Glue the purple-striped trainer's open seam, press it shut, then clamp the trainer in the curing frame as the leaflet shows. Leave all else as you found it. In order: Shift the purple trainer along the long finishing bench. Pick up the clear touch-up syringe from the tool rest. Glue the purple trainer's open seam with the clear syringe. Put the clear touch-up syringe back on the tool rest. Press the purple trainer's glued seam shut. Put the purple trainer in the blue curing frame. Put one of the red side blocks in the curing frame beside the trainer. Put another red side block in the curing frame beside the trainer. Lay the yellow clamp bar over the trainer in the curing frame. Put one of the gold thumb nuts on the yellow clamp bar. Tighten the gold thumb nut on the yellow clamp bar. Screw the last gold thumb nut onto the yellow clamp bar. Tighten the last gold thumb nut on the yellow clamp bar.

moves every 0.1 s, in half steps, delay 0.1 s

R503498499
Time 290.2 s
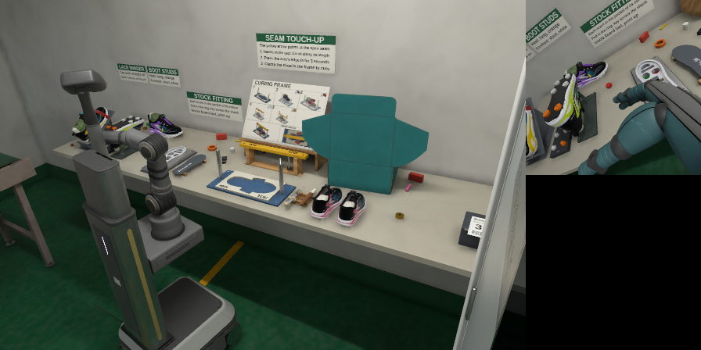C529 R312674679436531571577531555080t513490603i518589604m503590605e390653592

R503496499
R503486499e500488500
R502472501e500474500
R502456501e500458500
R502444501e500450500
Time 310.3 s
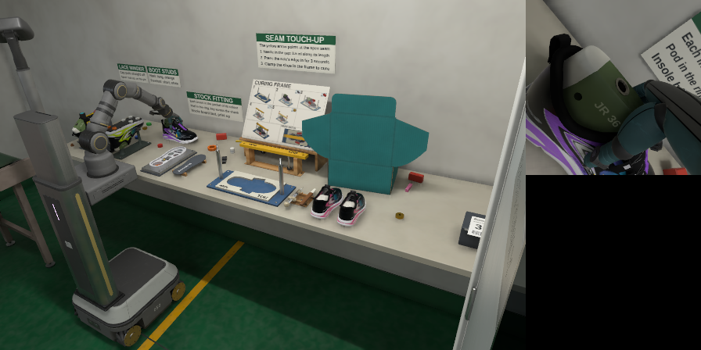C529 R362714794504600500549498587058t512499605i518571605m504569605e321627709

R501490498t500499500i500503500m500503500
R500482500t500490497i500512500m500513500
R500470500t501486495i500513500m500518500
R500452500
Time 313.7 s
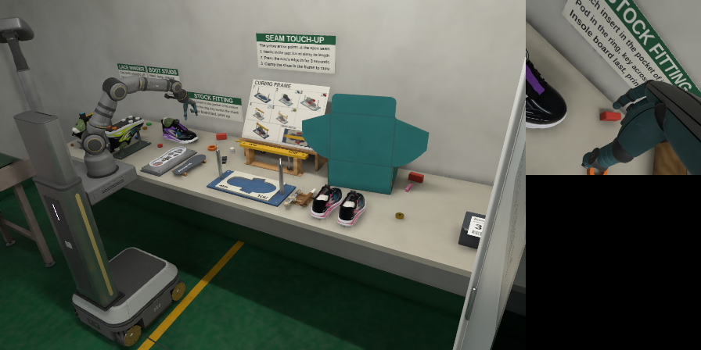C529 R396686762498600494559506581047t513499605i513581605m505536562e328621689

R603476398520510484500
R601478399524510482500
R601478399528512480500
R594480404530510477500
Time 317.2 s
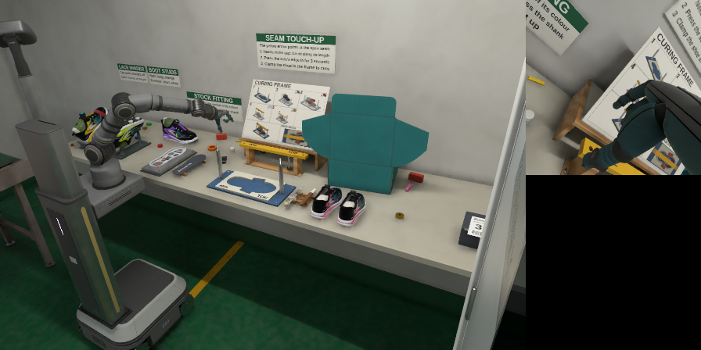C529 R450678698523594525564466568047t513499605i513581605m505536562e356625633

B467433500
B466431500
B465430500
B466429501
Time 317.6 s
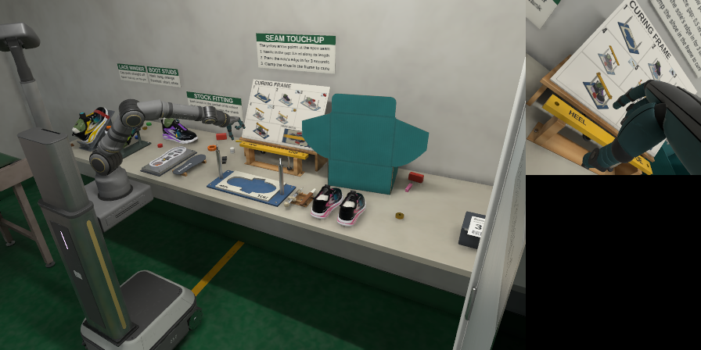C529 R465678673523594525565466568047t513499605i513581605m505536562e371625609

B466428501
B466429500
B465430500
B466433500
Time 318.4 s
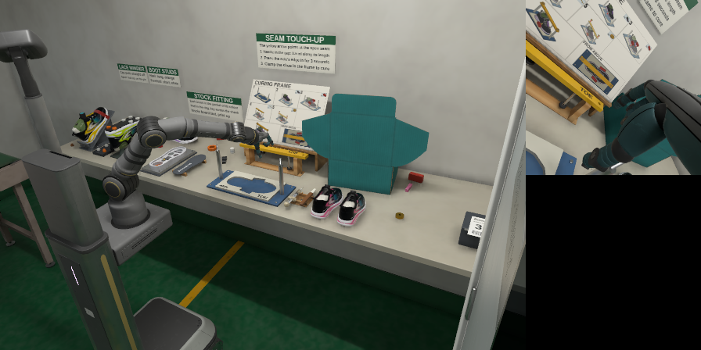C529 R497678622523594525564466568047t513499605i513581605m505536562e403625557

B476452500
B480457500
B482464500
B485470501
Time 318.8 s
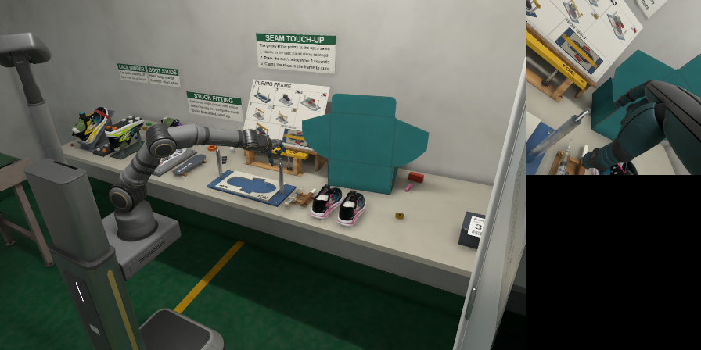C529 R509678603523594525564466568047t513499605i513581605m505536562e414625539

B488476500
B492483500
B496490500
hold
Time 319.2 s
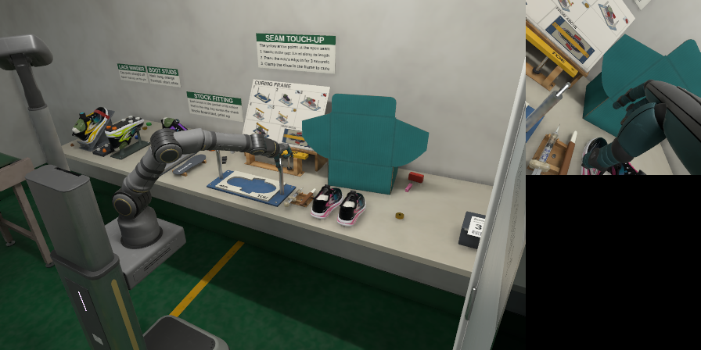C529 R515678594523594525564466569047t513499605i513581605m505536562e421625529

hold
hold
hold
hold
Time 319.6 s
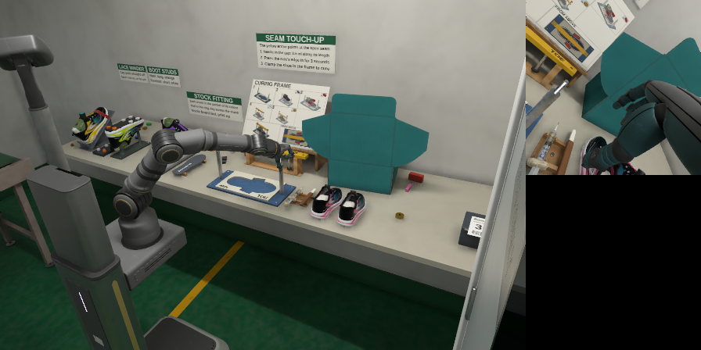C529 R515678594523594525564466569047t513499605i513581605m505536562e421625529

R502542501492500509500
R503586502483500515500
R505620503477500521500
R505624503476500522500
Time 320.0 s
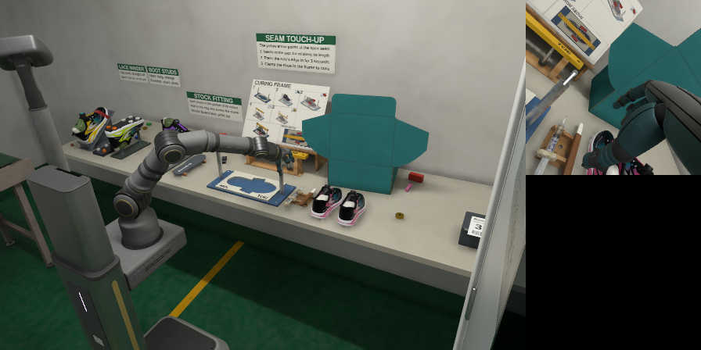C529 R515686593518596520566473570047t513499605i513581605m505536562e423626530

R503610502478502519500
R503596502481502518500
R503576502484502513500
R502556501488500511500
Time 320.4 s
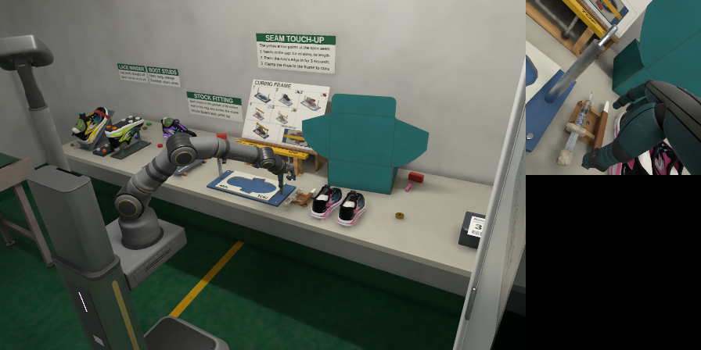C529 R516704593508599508568489572047t513499605i513581605m505536562e429632537

R502534501
R500516500
hold
hold
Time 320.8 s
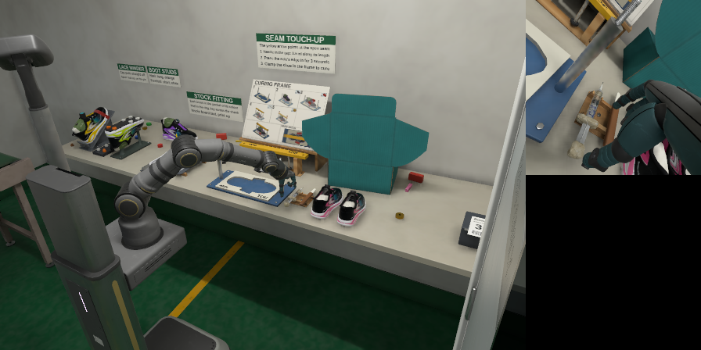C529 R516710593504600504569494573047t513499605i513581605m505536562e432635540

hold
R503518499
R504536501501500498500
R507552500
R506550502501498498500
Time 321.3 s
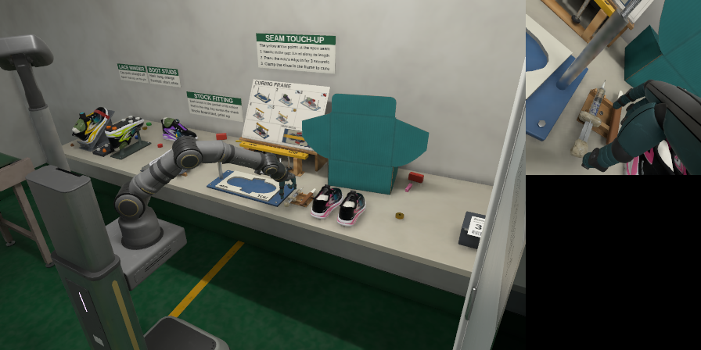C529 R516714593504600504569494573047t513499605i513581605m505536562e433637540

R504542501
R502532501
R502524501
R502518501
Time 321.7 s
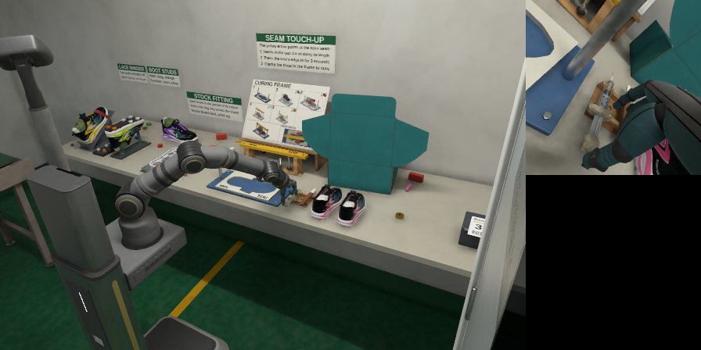C529 R517720593504600505568494573047t513499605i513581605m505536562e436640539

R502516501
R500514500
hold
hold
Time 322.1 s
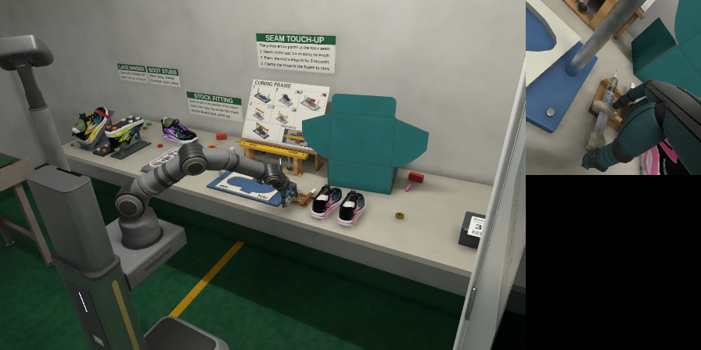C529 R517723593505600505568494573047t513499605i513581605m505536562e437642539

hold
hold
R500500500
Rt500505500i500494500
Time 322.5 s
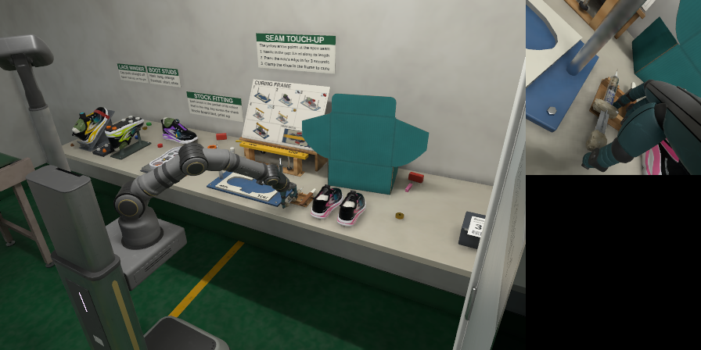C529 R517724593505600505568494573047t513499605i513581605m505536562e437642539

hold
Ri500494500
Rt500499500i500494500
Ri500494500
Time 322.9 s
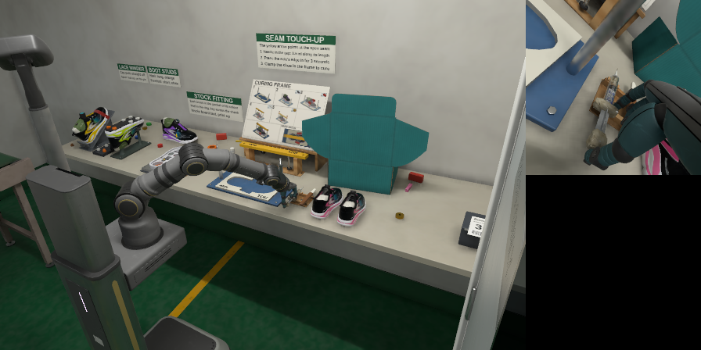C529 R517724593505600505568494573041t513502604i513575605m505536562e437642539

Rt500501500i500498500
Rt500503500i500499500
Rt499504500m500500499
hold
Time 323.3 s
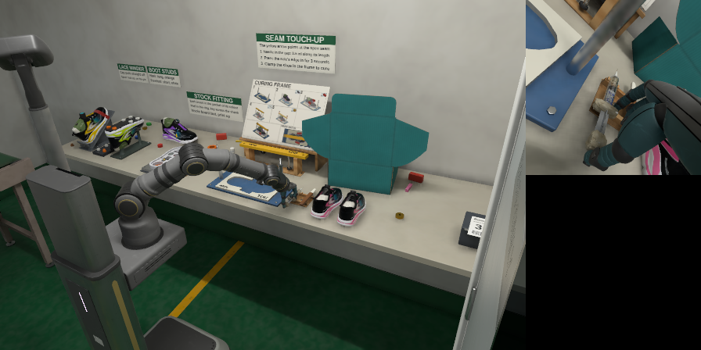C529 R517724593504600505568494573041t513502604i513574605m505536562e437642539

R500496500
R500492500t500502500m500500499
R500488500
R500488500
R499490502
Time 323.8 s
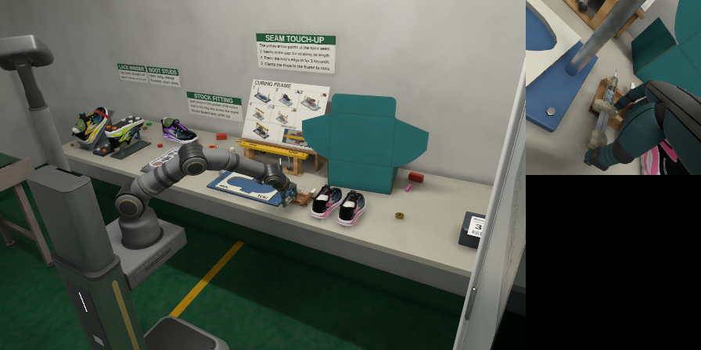C529 R517723593504600505568494573040t513502604i513574605m505536561e436642539

R499490502
R500490500
R500486500
R502482501
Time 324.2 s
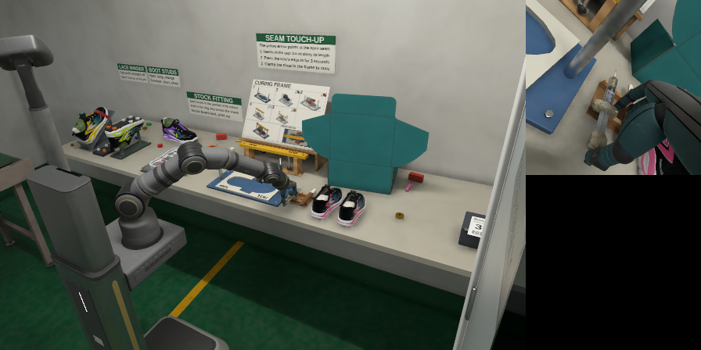C529 R517721593504600505568494573040t513502604i513574605m505536560e436641539

R502476501
R500468500
R500460500
R500454500
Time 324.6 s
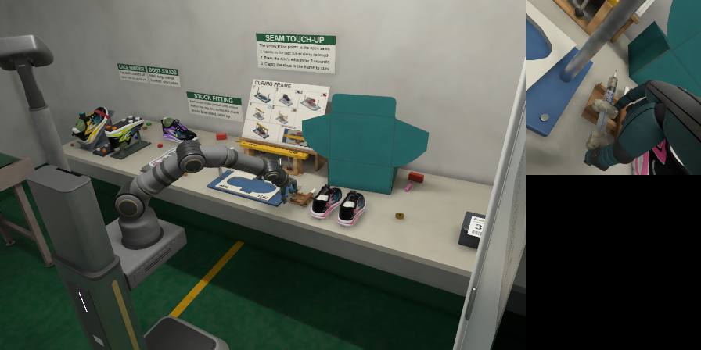C529 R517718593504600505568494573040t513502604i513574605m505536560e435640539

R499462502
R499474502
hold
hold
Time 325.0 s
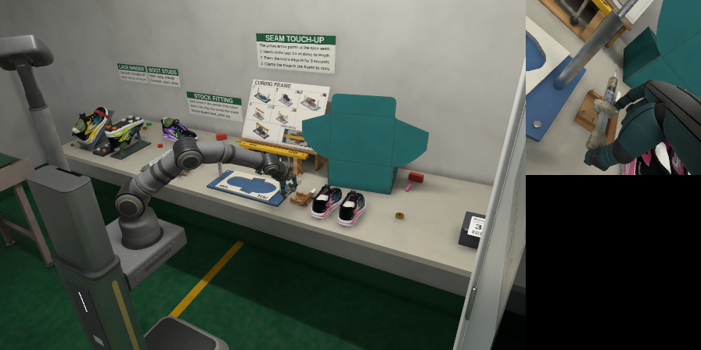C529 R517712593505600505568494573040t513502604i513574605m505536560e433637540

hold
R502454501
R502410501499498502500
R502368501499496502500
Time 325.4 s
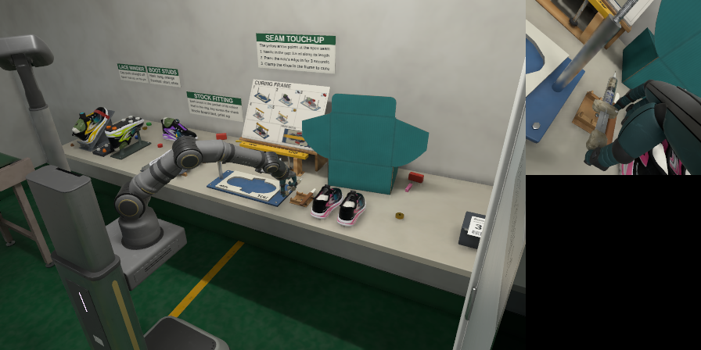C529 R517708593504600505568494573040t513502604i513574605m505536560e433636540

R497360501498496503500
R489360505498496503500
R477366516496496502500
R451384537496494502500
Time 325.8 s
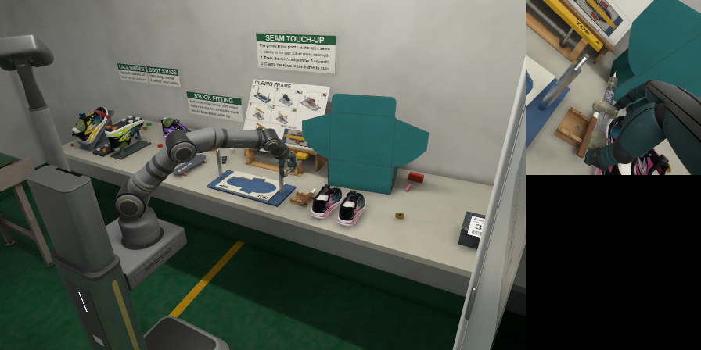C529 R517689593503600504567495574040t513502604i513574605m505536560e428631541

R426410554496494502500
R404444569498494503500
R392470577498496503500
R387490581496496502500
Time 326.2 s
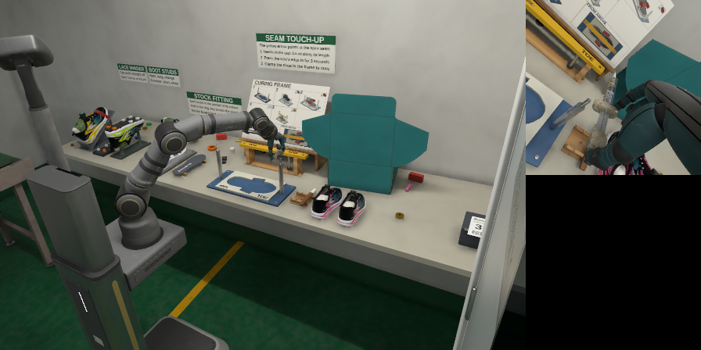C529 R504672602502600502564497577040t513502604i513574605m505536560e421624544

R385496583496496502500
R384500584496496502500
R385500583498496503500
R384500584498496503500
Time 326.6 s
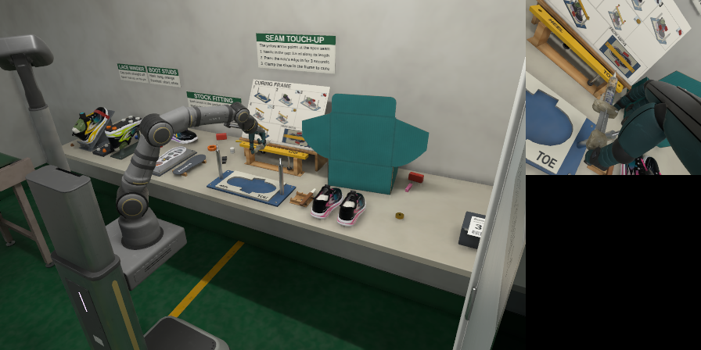C529 R486671616501600500562500578040t513502604i513574605m505536560e410618547

R385500583498494503500
R385500583
R385500583498496503500
R385498583498496503500
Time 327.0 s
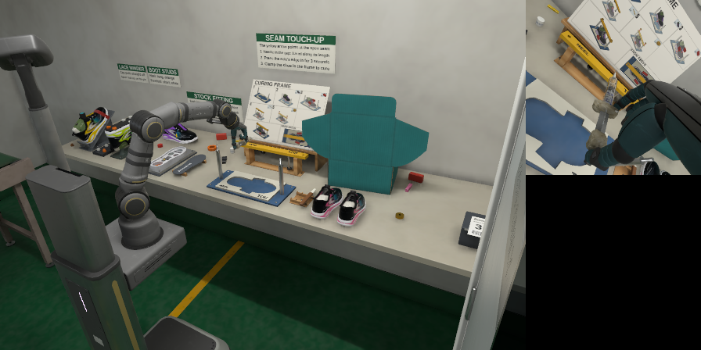C529 R467671630499600499560501580040t513502604i513574605m505536560e402615550

R385500583496496502500
R385500583496494502500
R385498583
R385500583498496503500
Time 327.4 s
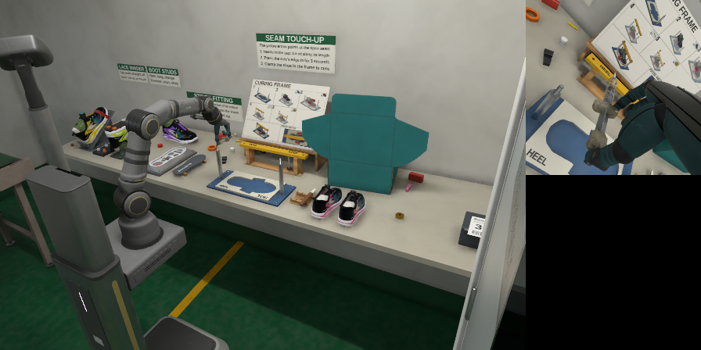C529 R448671643498600497558504581040t513502604i513574605m505536560e398614553

R385500583498496503500
R385502583498496503500
R389510580498494503500
R404538569
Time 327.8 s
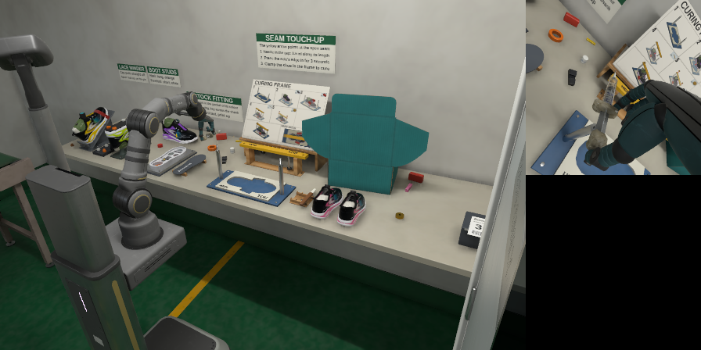C529 R429671657497600495557506582040t513502604i513574605m505536560e396616560

R427570552498494503500e504524545
R457592532
R480598516499496502500
R495586504499498502500
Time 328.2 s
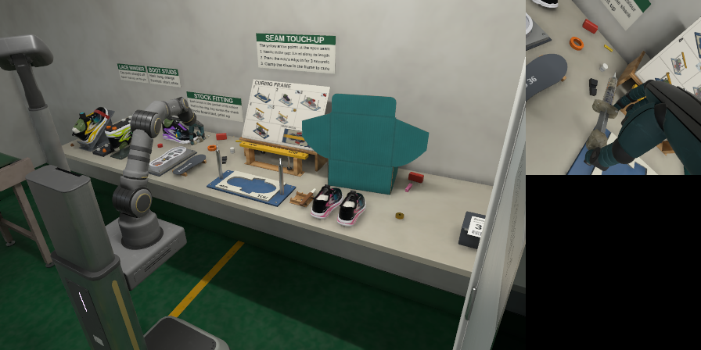C529 R417682665495600493554508584040t513502604i513574605m505536560e395620568

R500570500
R501544498
R501522498500498500500
hold
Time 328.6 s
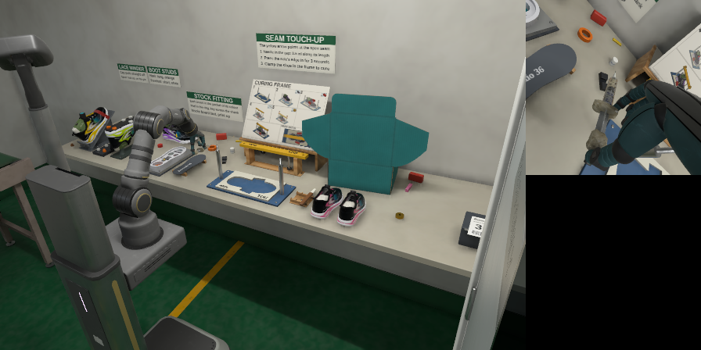C529 R417693666495600493554509584040t513502604i513574605m505536560e396622571

hold
R503498499
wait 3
R504498498
hold
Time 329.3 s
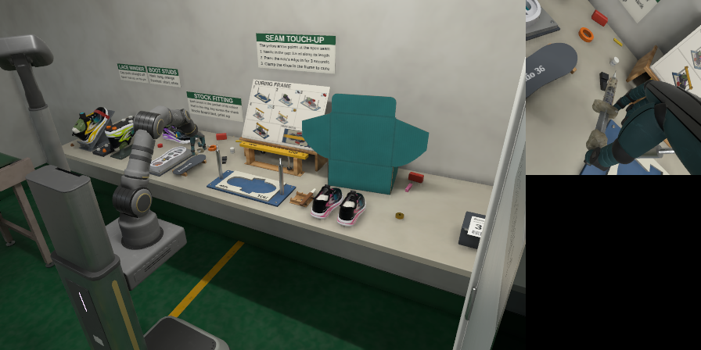C529 R417693666495600493553509584040t513502604i513574605m505536560e396622571

hold
hold
hold
B501502500
B503509500
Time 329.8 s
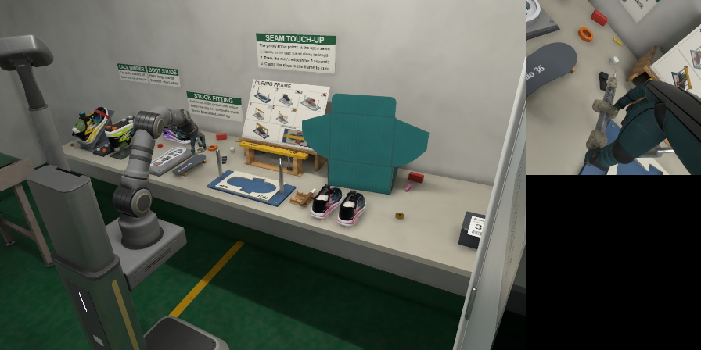C529 R417693665495600493553509584040t513502604i513574605m505536560e397622571

B507520500
B511532500
B514543500
B517552500
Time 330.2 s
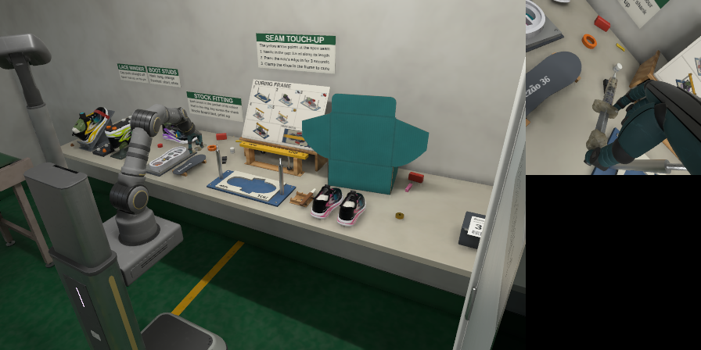C529 R411693672495600493553509584040t513502604i513574605m505536560e392622576

B520559501
B522564501
B523567500
B523569500
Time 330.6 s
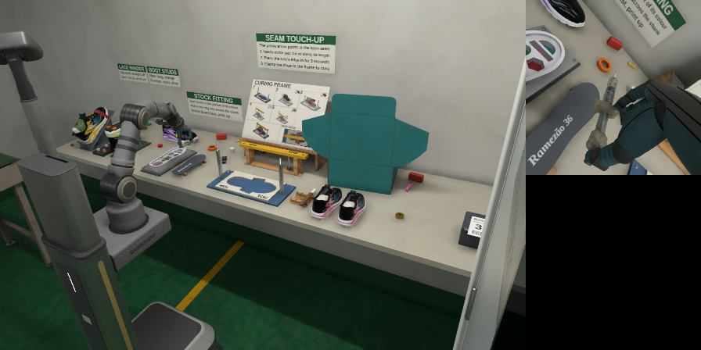C529 R395693692495600493553509585040t513502604i513574605m505536560e377622594

B523569500
B522567501
B521563500
B519557500
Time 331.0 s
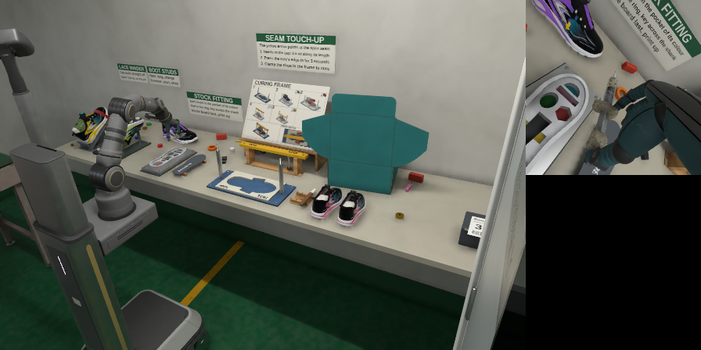C529 R377693714495600493553509585040t513502604i513574605m505536560e359622616

B517549500
B513539501
B510529500
B506518500
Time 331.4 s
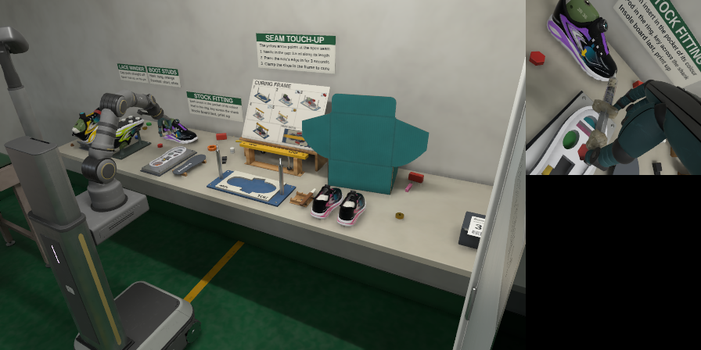C529 R364694729495600493553509585040t513502604i513574605m505536560e345622633

hold
hold
hold
hold
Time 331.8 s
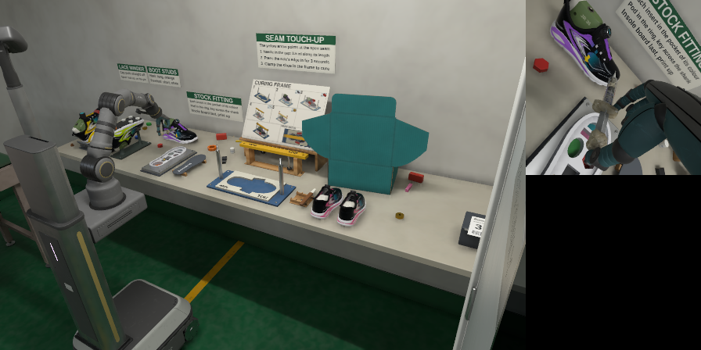C529 R362693731495600493553509585040t513502604i513574605m505536560e342622637

hold
hold
hold
R476526515
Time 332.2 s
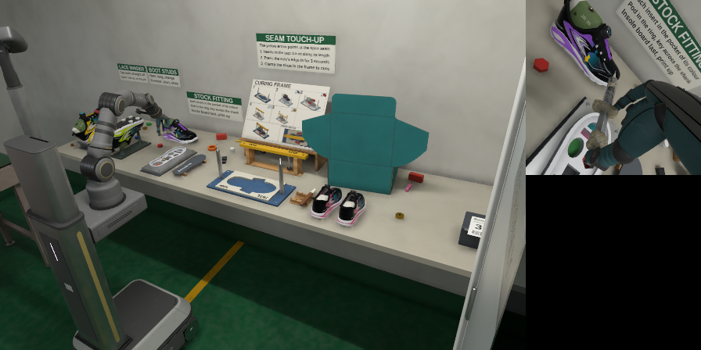C529 R362693731495600493553509585040t513502604i513574605m505536560e342622637

R451550530
R434570542
R434570542
R442560536
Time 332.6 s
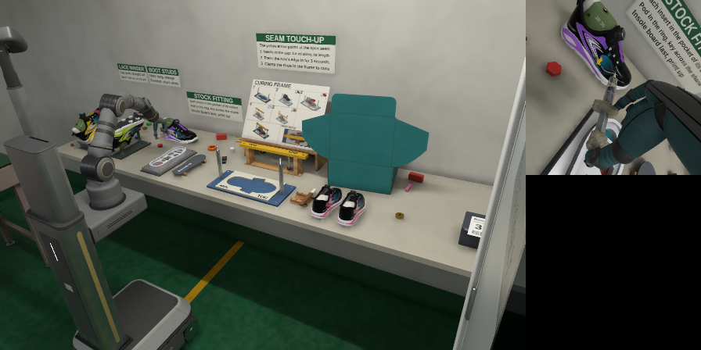C529 R355701736495600492553509585040t513502604i513574605m505536560e341625641

R451550530
R463538523
R475528517
R485516509
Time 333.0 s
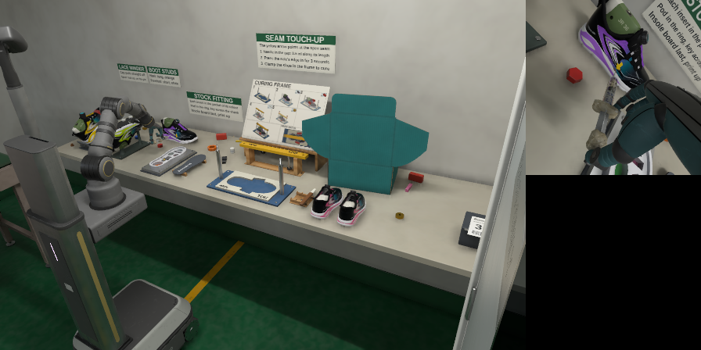C529 R347709741495600492553509585040t513502604i513574605m505536560e337630648

hold
hold
hold
hold
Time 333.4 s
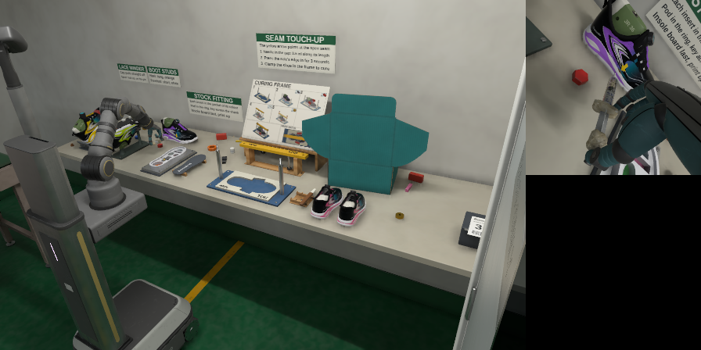C529 R345711742495600493553509585040t513502604i513574605m505536560e336631649

R509508508t501502500
R517516518i500498500
R521522523
R521520523
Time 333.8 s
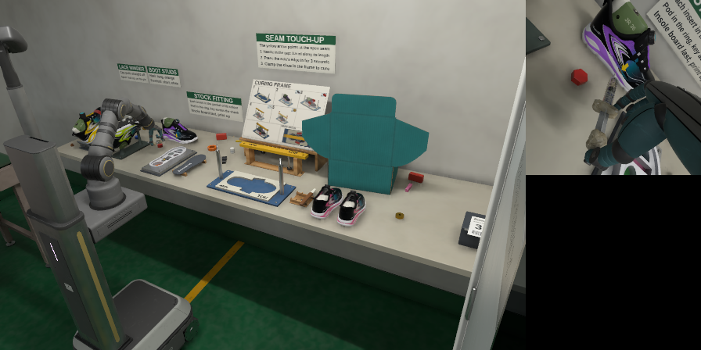C529 R347712744495600493553509585040t513502604i513574605m505536560e337633650

R518516519
R516512515
R513508513
R511506512
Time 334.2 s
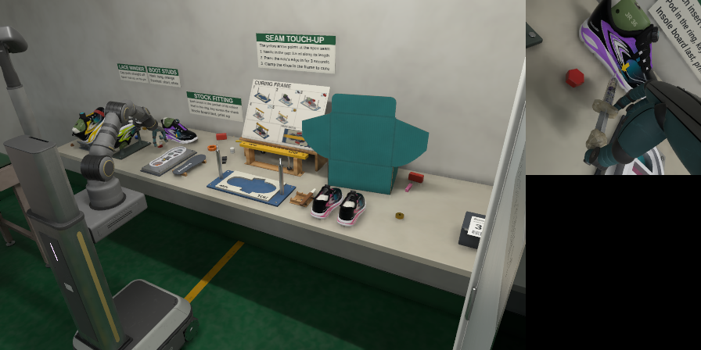C529 R349715747495600493553509585040t513502604i513574605m505536560e338637654

hold
hold
hold
hold
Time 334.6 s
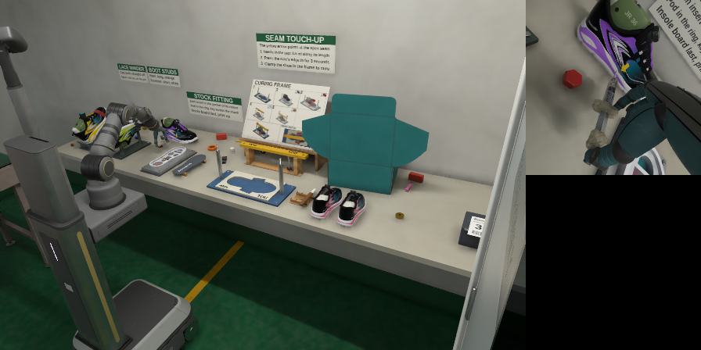C529 R350716748495600493553509585040t513502604i513574605m505536560e339639655

R505498503500498500500t500504501i500496501m500500499
R508500506500496500500
R510500507
R508500506
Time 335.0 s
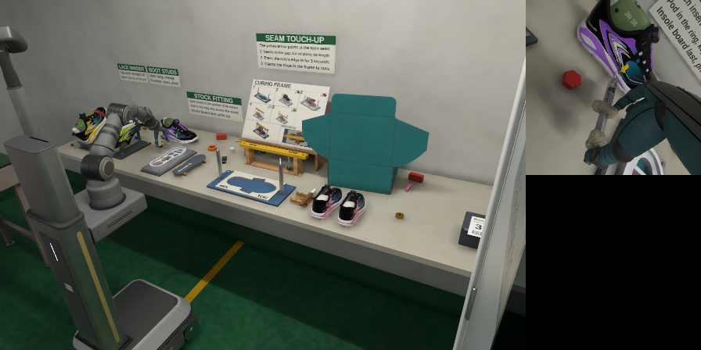C529 R351716749496600493552509585039t513503605i512574606m505536560e339639655

hold
R505498503
R503498502
hold
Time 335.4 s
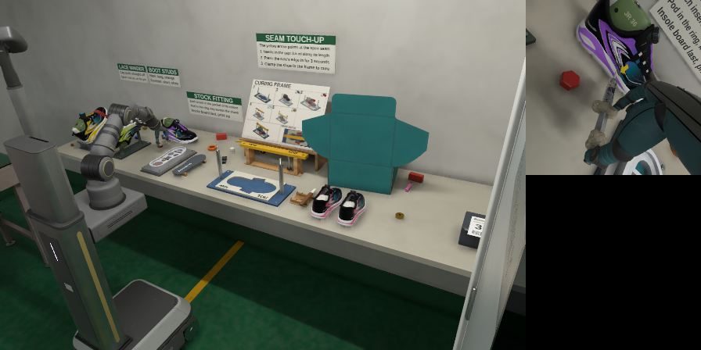C529 R352716750496600492551509585039t513503605i512573606m506536560e340640656

hold
hold
hold
hold
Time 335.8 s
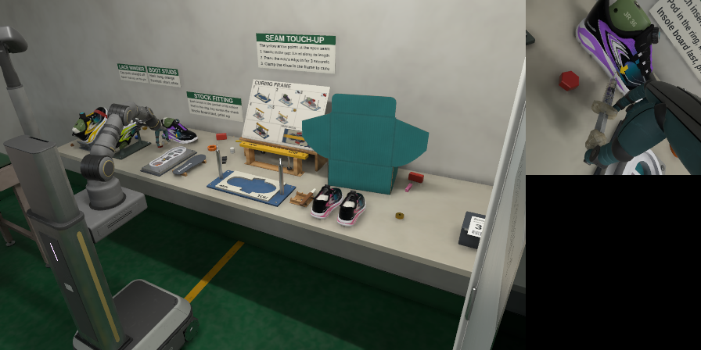C529 R352716750495600492551509585039t513503605i512573606m506536560e340640656

hold
hold
hold
hold
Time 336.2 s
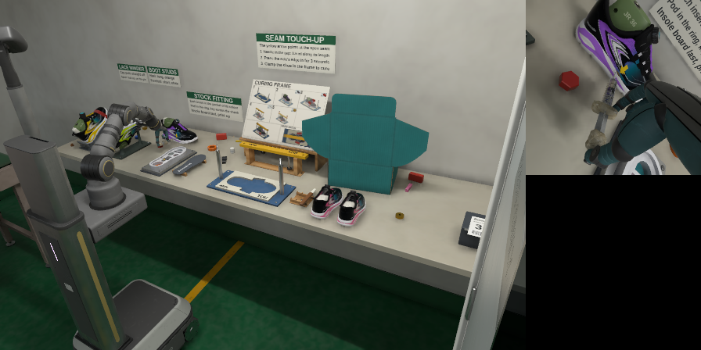C529 R352716750496600493551509585039t513503605i512573606m506536560e340640656

R499498497
R498498496
Rt499503500
R498498496
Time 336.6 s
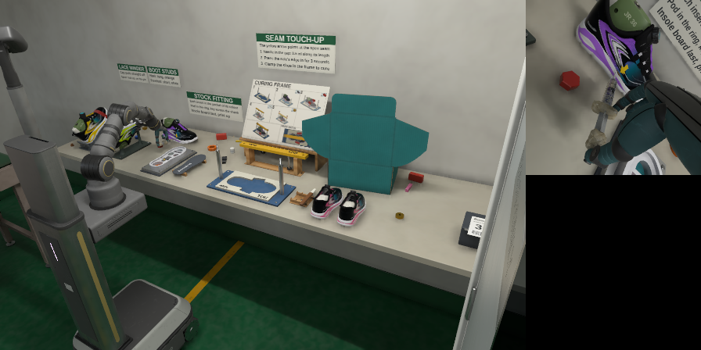C529 R352716750495600492551509585039t513503605i512573606m506536560e340640656

hold
hold
hold
hold
